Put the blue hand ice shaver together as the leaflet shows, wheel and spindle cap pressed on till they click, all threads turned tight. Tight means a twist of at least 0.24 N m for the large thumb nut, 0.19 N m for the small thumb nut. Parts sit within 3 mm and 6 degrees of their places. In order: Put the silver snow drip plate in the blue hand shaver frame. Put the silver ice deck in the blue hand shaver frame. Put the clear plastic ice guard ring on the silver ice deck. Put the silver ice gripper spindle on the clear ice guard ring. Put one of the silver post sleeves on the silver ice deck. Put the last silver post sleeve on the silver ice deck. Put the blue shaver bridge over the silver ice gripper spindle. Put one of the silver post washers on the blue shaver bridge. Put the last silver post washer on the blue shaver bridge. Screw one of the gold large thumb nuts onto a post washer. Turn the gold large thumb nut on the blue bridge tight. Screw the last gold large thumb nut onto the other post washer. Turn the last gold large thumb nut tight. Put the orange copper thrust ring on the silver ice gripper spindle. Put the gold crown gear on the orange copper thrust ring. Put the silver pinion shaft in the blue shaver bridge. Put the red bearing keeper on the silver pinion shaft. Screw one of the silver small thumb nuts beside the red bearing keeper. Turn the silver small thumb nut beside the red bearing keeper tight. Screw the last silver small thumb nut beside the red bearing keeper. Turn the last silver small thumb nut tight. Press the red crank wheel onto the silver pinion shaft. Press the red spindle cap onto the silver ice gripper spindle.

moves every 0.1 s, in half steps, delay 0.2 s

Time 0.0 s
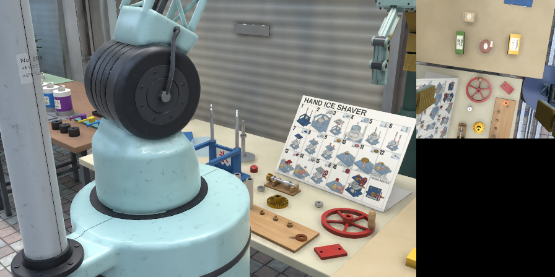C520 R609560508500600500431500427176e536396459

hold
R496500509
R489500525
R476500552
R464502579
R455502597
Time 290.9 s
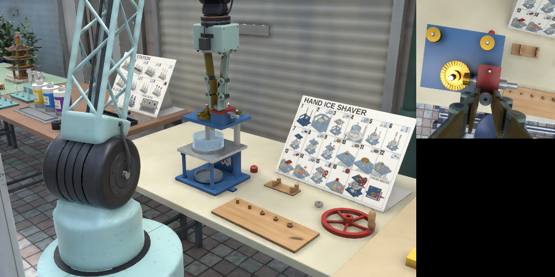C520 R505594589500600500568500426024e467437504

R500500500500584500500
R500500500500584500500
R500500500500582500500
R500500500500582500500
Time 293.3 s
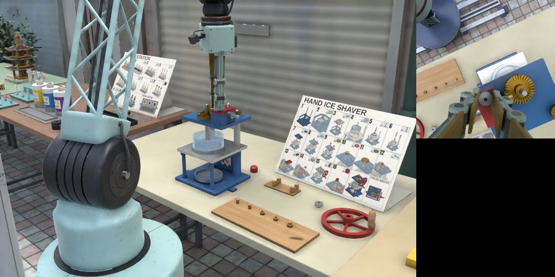C520 R505594589500600500484500599024e467437504

R500500500500584500500
R500500500500582500500
R500500500500582500500
R500500500500582500500
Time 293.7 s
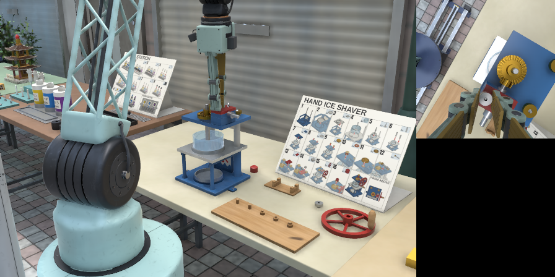C520 R505594589500600500544500590024e467437504

R500500500500582500500
R500500500500582500500
R500500500500584500500
R500500500500584500500
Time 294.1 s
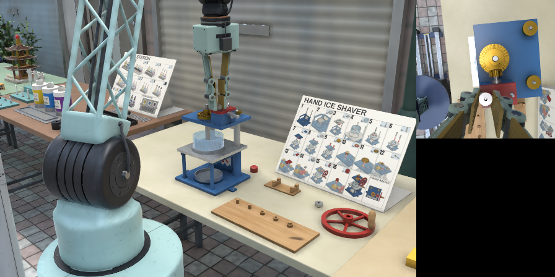C520 R505594589500600500588500548024e467437504

R500500500500582500500
R500500500500572500510
R500500500500542500508
hold
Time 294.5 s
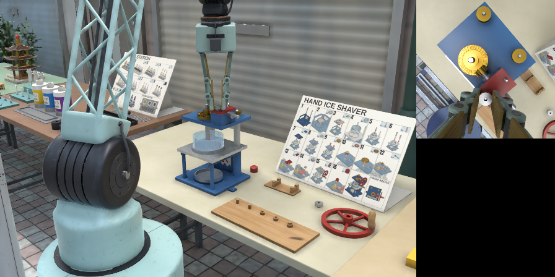C520 R505594589500600500599500488024e467437504

hold
R500500500500488500500
R500500500500458500500
R500500500500430500500
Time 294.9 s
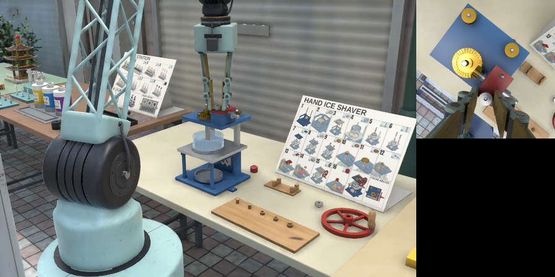C520 R505594589500600500597500477032e467437504

R500500500500418500500
R500500500500416500500
R500500500500418500500
R500500500500418500500
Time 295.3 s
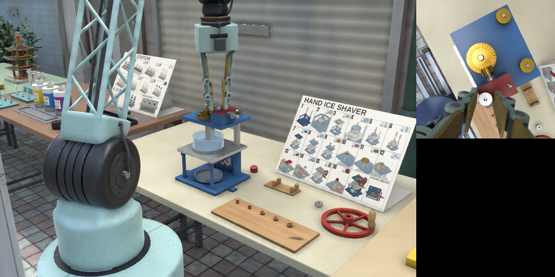C520 R505594589500600500596500528032e467437504

R500500500500416500500
R500500500500416500500
R500500500500418500500
R500500500500418500500
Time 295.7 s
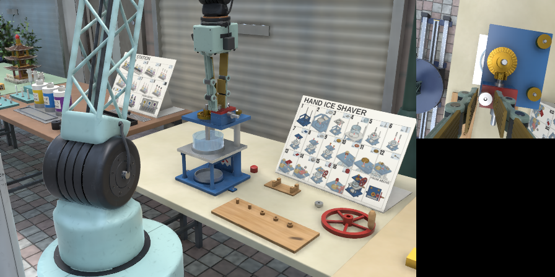C520 R505594589500600500562500579032e467437504

R500500500500418500500
R500500500500418500500
R500500500498418500500
R500500500498416500500
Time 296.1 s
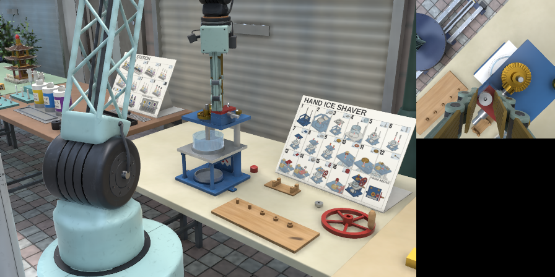C520 R505594589500600501505499600032e467437504

R500500500500416500500
R500500500500418500500
R500500500500418500500
R500502500500418500500
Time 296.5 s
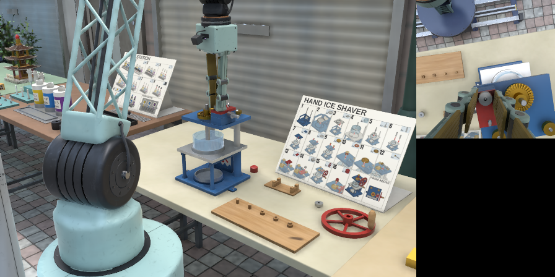C520 R505594589500600500446500584032e467437504

R500500500500418500500
R500500500500418500500
R500500500500418500500
R500500500500416500500
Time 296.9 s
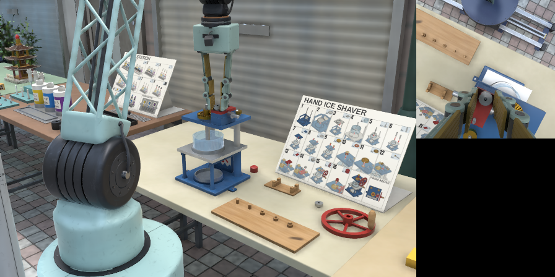C520 R505594589500600500407500537032e467437504

R500500500500416500500
R500500500500418500500
R500500500500418500500
R500500500500418500500
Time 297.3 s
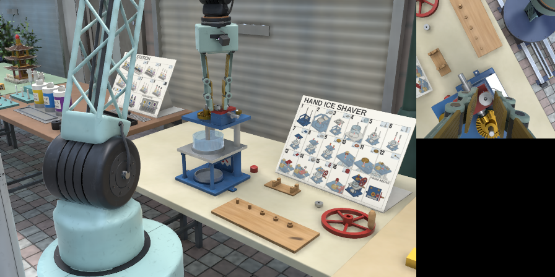C520 R505594589500600500403500476032e467437504

R500500500500418500500
R500500500500418500500
R500500500500418500500
R500500500500416500500
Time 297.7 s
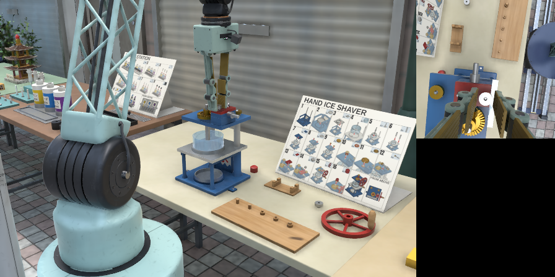C520 R505594589500600500435500424032e467437504

R500500500500416500500
R500500500500418500500
R500500500500418500500
R500500500500418500500
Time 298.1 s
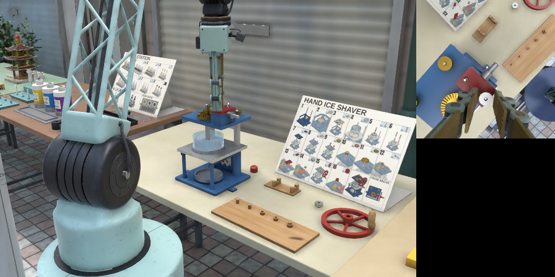C520 R505594589500600500491500400032e467437504

R500500500500418500500
R500500500500418500500
R500500500500418500500
R500500500500432500482
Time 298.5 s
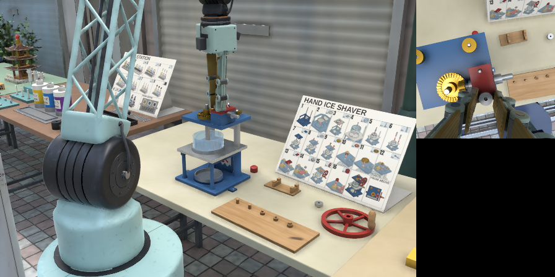C520 R505594589500600500557500418032e467437504

R500500500500464500500
hold
hold
hold
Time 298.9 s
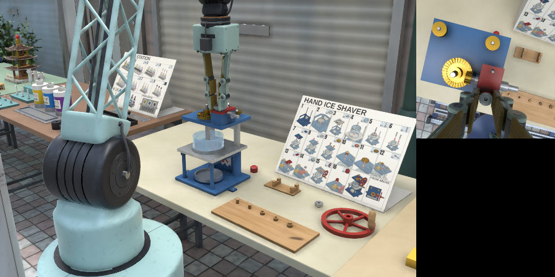C520 R505594589500600500580499440024e467437504

hold
hold
hold
R500500500500534500500
R500500500500570500500
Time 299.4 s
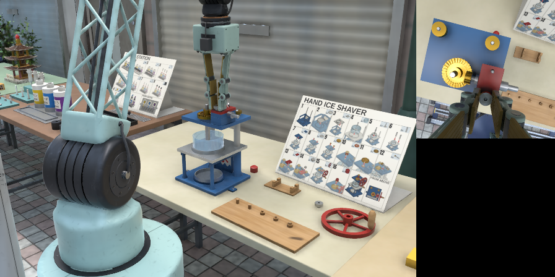C520 R505594589500600500580500439022e467437504

R500500500500584500500
R500500500500582500500
R500500500500582500500
R500500500500582500500
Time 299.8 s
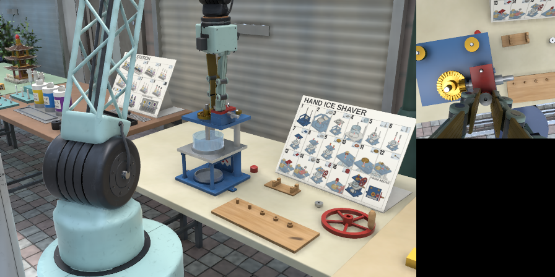C520 R505594589500600500542499409022e467437504

R500500500500584500500
R500500500500584500500
R500500500500582500500
R500500500500582500500
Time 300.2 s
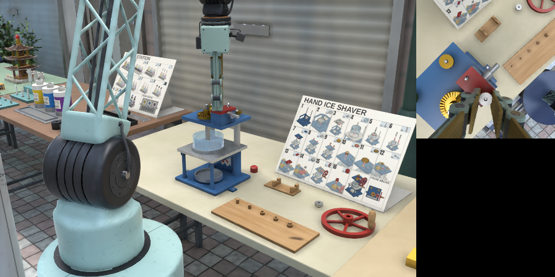C520 R505594589500600499474499404022e467437504

R500500500500582500500
R500500500500582500500
R500500500500584500500
R500500500500584500500
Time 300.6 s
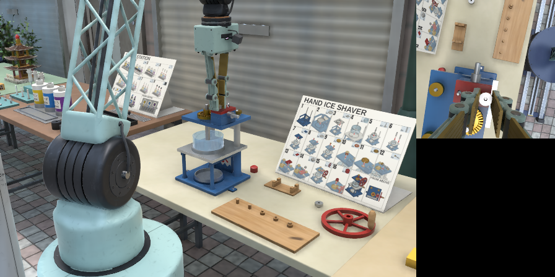C520 R505594589500600500428499430022e467437504

R500500500500582500500
R500500500500582498500
R500500500500582498500
R500500500500582500500
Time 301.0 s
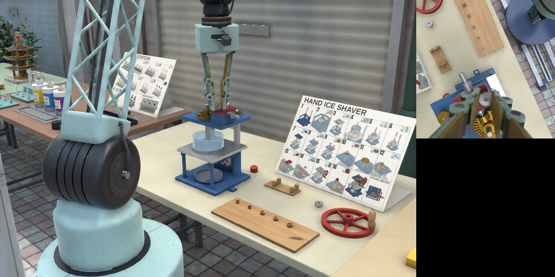C520 R505594589500600500401500485022e467437504

R500500500500584500500
R500500500500584500500
R500500500500582500500
R500500500500582500500
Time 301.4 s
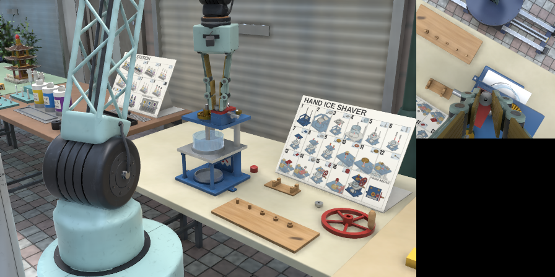C520 R505594589500600500411500546022e467437504

R500500500500584500500
R500500500500584500500
R500500500500582500500
R500500500500582500500
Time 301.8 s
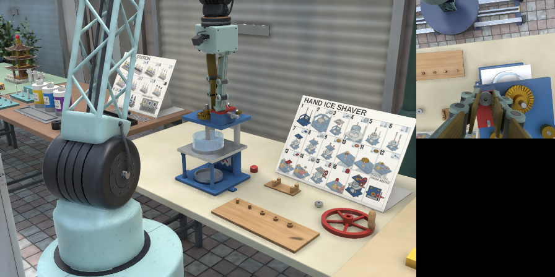C520 R505594589500600500455500589022e467437504

R500500500500582500500
R500500500500584500500
R500500500500584500500
R500500500500582500500
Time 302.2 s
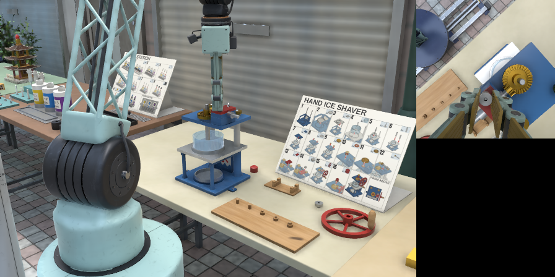C520 R505594589500600500514500599022e467437504

R500500500500582500500
R500500500500584500500
R500500500500584500500
R500500500500582500500
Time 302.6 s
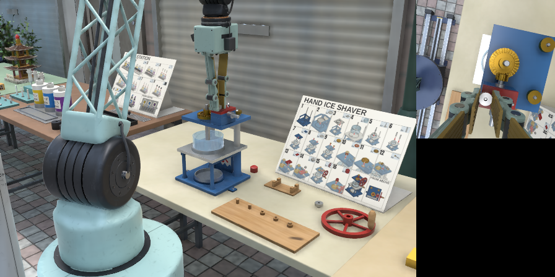C520 R505594589500600500569500572022e467437504

R500500500500582500500
R500500500500582500500
R500500500500582500500
R500500500500572500510
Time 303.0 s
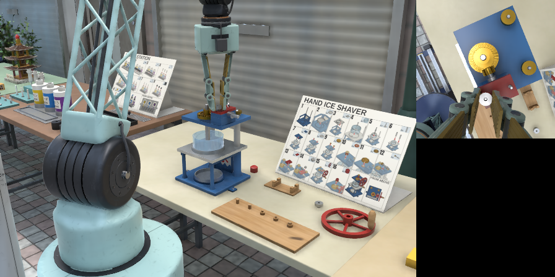C520 R505594589500600500598500518022e467437504

R500500500500542500500
hold
hold
R500500500500490500500
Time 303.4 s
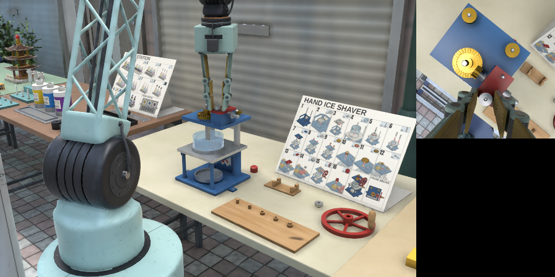C520 R505594589500600500597500476033e467437504

R500500500500460500500
R500500500500430500500
R500500500500416500500
R500500500500416500500
